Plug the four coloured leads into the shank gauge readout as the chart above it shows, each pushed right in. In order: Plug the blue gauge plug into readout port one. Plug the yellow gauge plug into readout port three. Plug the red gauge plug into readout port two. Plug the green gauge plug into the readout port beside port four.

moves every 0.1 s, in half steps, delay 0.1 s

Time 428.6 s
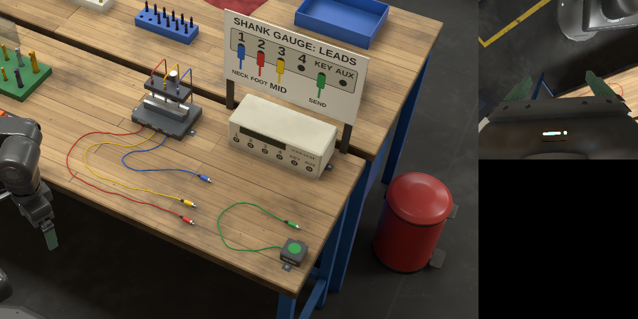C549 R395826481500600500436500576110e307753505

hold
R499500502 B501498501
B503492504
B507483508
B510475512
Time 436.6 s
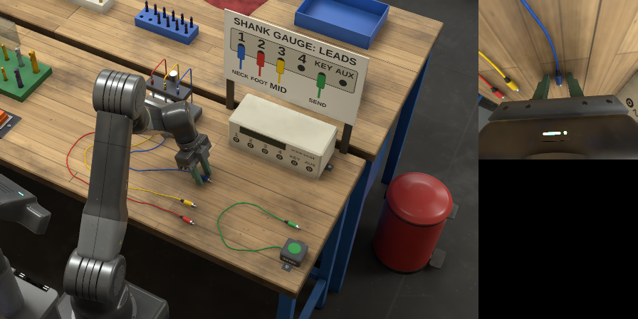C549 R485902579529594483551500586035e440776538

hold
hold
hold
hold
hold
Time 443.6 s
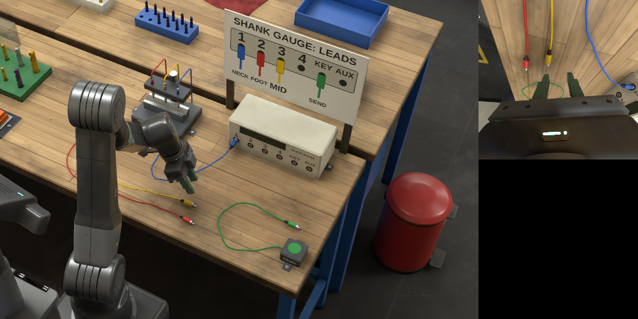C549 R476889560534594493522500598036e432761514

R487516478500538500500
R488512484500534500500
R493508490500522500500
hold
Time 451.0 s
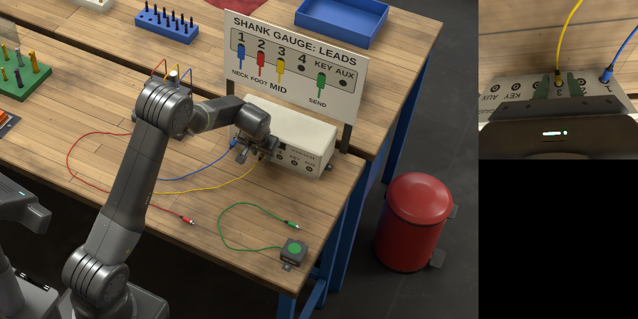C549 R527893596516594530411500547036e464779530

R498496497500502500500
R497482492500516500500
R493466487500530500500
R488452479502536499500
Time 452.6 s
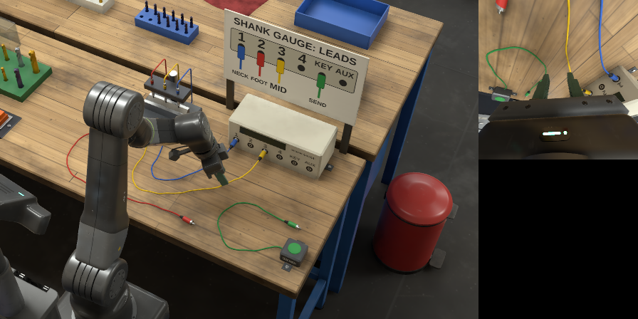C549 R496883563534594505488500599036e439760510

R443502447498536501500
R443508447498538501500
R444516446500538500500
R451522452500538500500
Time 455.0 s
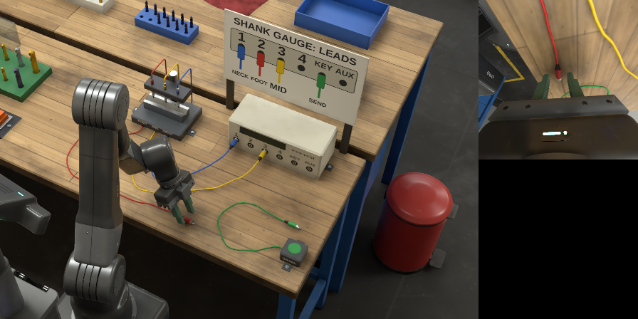C549 R473900542529594480556500583036e434764520

hold
hold
R499498498501500502465
hold
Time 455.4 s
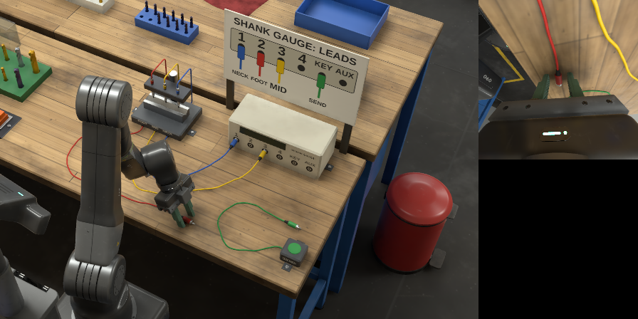C549 R473902542529594481556500583036e435764520

hold
R500500500
hold
hold
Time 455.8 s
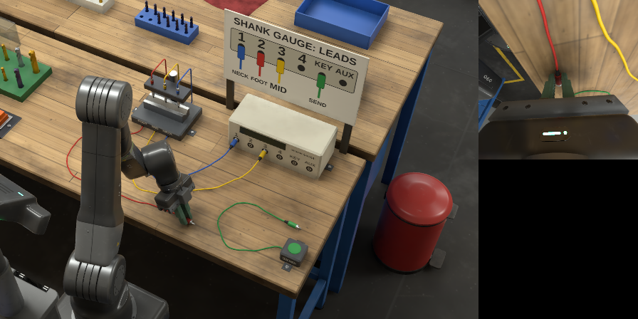C549 R473902542528594481556500583013e435764520

hold
hold
R500482500500484500500
R501464502500470500500
R504450502500464500500
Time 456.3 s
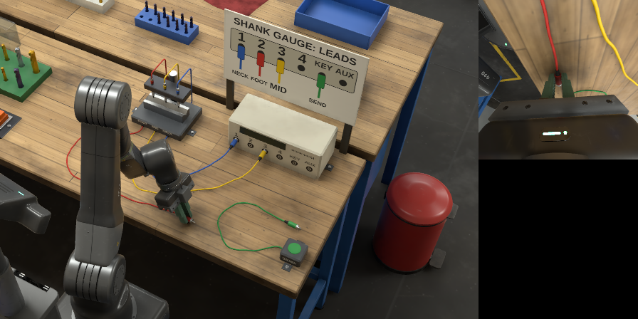C549 R473898542530594484546500589013e433762516

R507442507500462500500
R518446522500462500500
R532460538499464498500
R544478552499464498500
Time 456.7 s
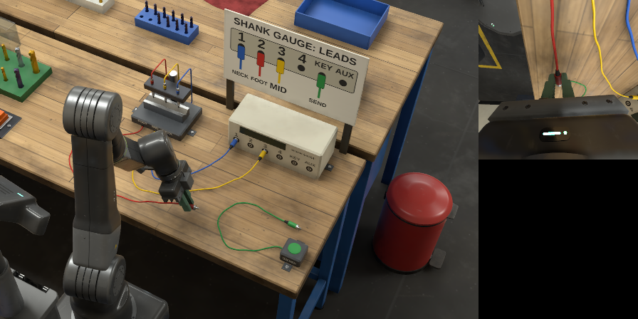C549 R477887547533594493520500598013e432758505

R548492557502464499500
R551498557502464499500
R550500556500462500500
R548500557500462500500
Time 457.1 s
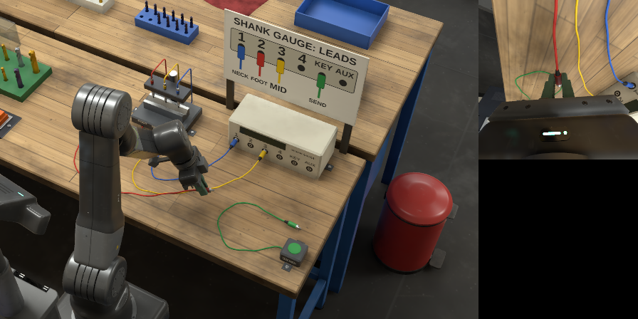C549 R488886559534594502492501600013e437760510

R546500558502462499500
R547500555502464499500
R547498555500464500500
R547498555500464500500
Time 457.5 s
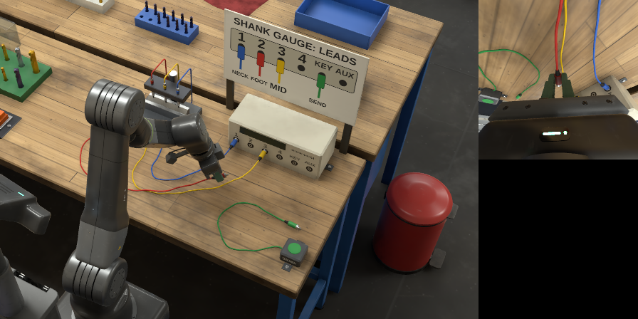C549 R498887572532594511465500594013e442764516

R545500556502462499500
R545502556502462499500
R542506556500462500500
R535516549500464500500
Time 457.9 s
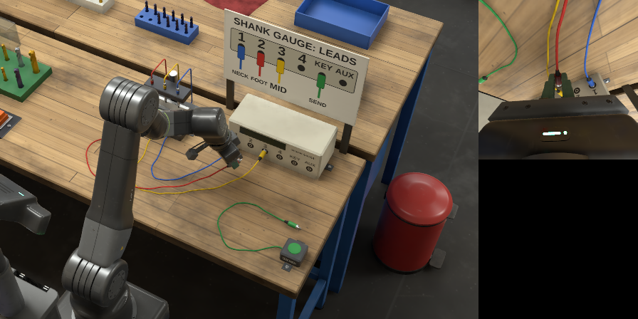C549 R508888585527594520440500580013e449768523

R527522542502464499500
R519524533502462499500
R511520526500462500500
R508512521500462500500
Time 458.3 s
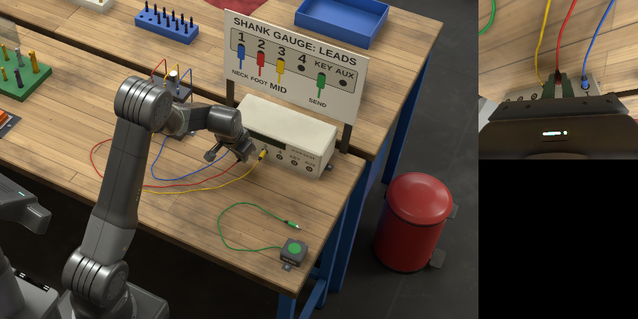C549 R513893593521594527420500561013e455774529

R506504518500466500500
R503500510500478500500
hold
hold
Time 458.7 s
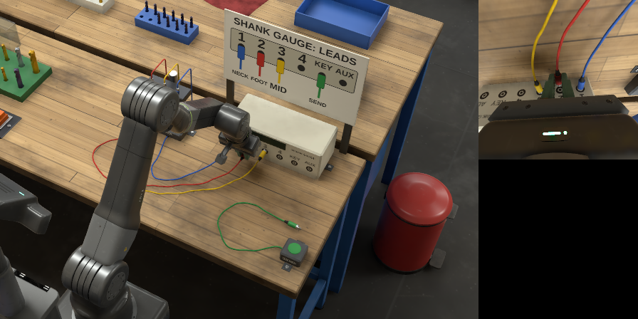C549 R514894596516594530411500546013e457775530

hold
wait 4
R502498506
R505498514
R507498517
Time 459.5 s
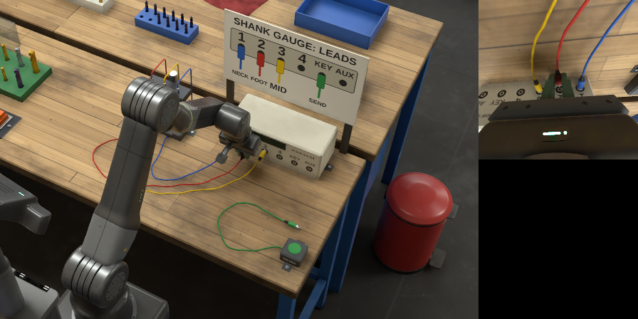C549 R515894597516594530411500546013e457776530

R509496516
R508498514
R508498514
R509498516
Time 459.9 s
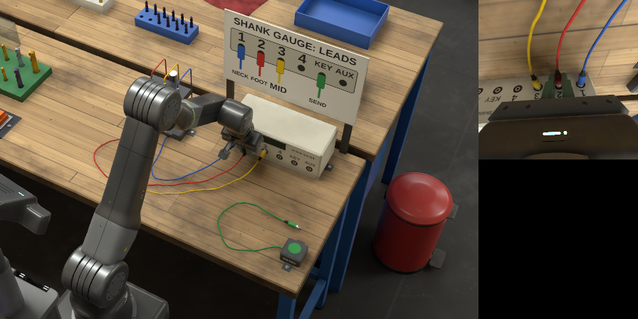C549 R516893600515594529411500546013e458777532

R511498519
hold
hold
R505498511
